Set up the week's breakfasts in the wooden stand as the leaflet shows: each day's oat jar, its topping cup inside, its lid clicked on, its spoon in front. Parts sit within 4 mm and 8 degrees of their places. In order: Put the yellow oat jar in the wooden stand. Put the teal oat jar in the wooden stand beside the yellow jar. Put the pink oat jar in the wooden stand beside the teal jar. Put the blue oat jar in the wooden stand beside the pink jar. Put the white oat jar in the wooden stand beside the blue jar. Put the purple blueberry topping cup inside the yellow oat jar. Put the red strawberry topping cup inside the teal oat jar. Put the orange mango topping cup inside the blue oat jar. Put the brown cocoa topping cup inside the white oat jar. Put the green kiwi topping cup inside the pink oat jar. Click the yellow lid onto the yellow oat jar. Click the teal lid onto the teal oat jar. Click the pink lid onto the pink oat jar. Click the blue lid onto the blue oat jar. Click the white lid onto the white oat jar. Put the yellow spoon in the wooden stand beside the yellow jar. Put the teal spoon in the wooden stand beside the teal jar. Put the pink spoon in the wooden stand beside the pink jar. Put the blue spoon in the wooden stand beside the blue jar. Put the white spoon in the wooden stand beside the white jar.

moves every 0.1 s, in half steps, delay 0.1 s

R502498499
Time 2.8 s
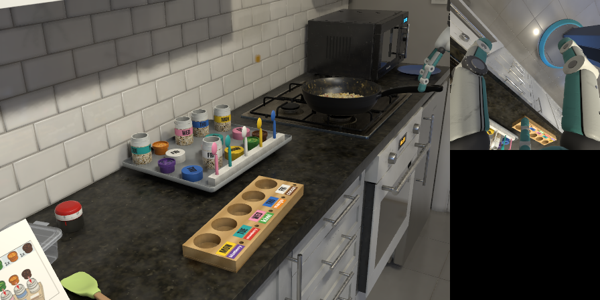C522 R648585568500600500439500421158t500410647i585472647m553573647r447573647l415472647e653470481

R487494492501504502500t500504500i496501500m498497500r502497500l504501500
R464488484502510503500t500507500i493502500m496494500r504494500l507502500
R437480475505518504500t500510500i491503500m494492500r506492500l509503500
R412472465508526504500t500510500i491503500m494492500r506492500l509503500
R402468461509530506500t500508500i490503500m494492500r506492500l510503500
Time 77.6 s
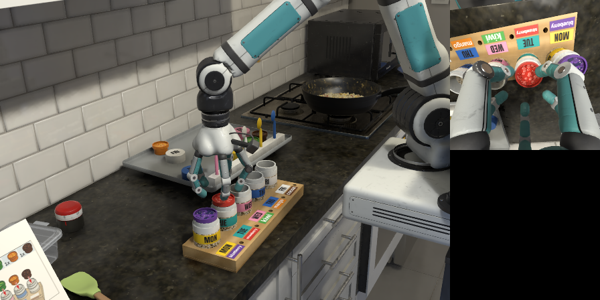C522 R492619500500600500400500506069t500457646i540487646m525534646r475534646l460487646e578501505

R451476602501504502500
R449478607501506502500
R448484608501508502500i501500500
R450492609502510503500
R450498609502510503500
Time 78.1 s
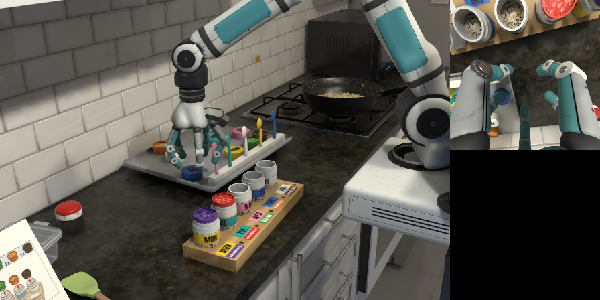C522 R477614528499600500401499512074t500455646i542486647m527536646r473536646l458487646e570505513

R452504608502512503500
R452512608503516505500
R452518608505518504500
R454522607505518504500
R455524606503516505500
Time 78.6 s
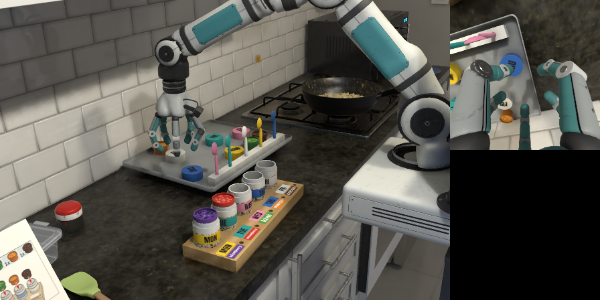C522 R463617558497600502403496525074t500455646i543486647m527536646r473536646l458487646e556515525

R457522608503514505500
R459520611503514505500
R459518611505512504500
R462516604504508502500
R468514596502506503500
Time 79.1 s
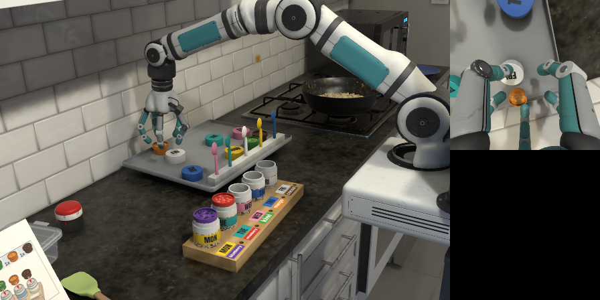C522 R451623588495600505407493537074t500455646i543486647m527536646r473536646l458487646e544533540

R473510578502504503500
R482504558
R492502533501502502500
R500500512
hold
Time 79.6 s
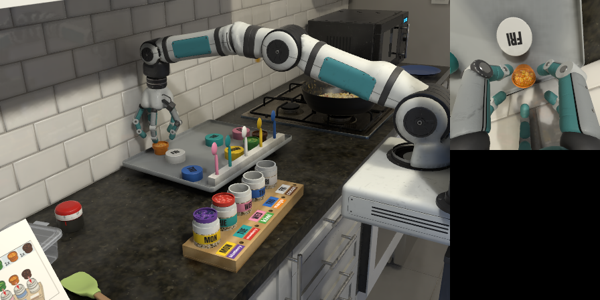C522 R445626605494600505409492540074t500455646i543486647m527536646r473536646l458487646e537554550

hold
R503498501
hold
R503502501t500502500i498500500m498498500r501499500l501500500
R504512500t500505500i495501500m497496500r503497500l504501500
R506526501
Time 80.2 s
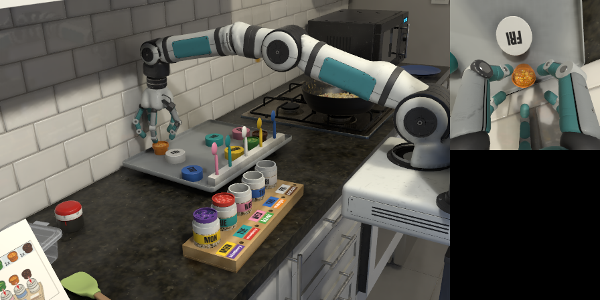C522 R445626605493600506409492540074t500456646i543486647m527536646r473536646l458487646e537554550

R506534501t500505500i495502500m497496500r503497500l504501500
R504536500t500505500i495502500m497496500r502496500l504501500
R504526500t500505500i495502500m497496500r502496500
R504516500t500505500i495501500m497496500r502496500l504501500
Rt500505500i495501500m497496500r503497500
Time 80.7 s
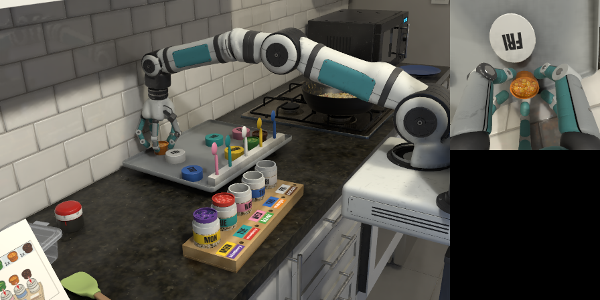C522 R445635605494600505409492540059t500464646i535489647m522530646r477531646l463488646e536556550

R503500501t500505500i495501500m497496500r503497500l503501500
R503498501500498500500t500505500i495502500m497496500r503497500l503501500
Rt500499500i495502500m499500500r502497501l503501501
Rt500499500i500501500r502496501l503501501
Rm501500500r499500500l504501501
